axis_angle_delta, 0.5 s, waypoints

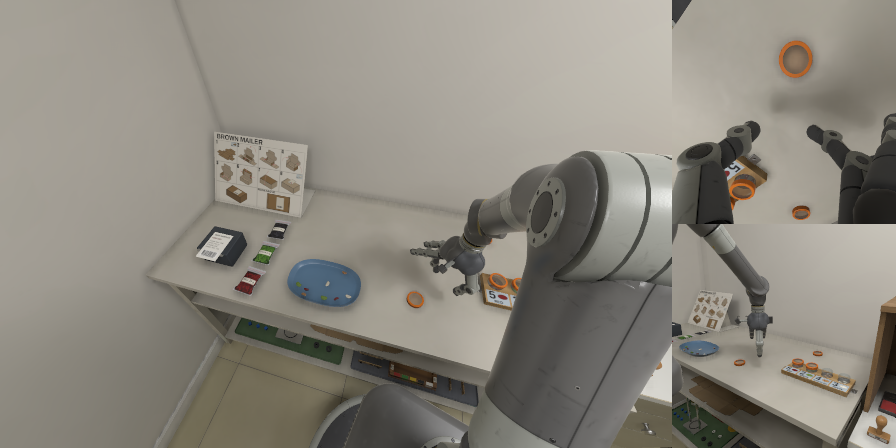R 530 85 83, 2 2 -100, 51 86 3, 63, tips 0 -45 176, 30 125 157, 0 42 178, -30 125 157. Base. Camera 10 195 764, 60 33 -73, 48 -88 0

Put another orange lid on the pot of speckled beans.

position: -7.0 6.3 -3.9; rotation: -0.71 0.70 0.00 1.6; gripper: 6.4; thumb: 0.0 0.0 0.0; index: 0.0 0.0 0.0; middle: 0.0 0.0 0.0; ring: 0.0 0.0 0.0
base: 0.0 0.0 0.0
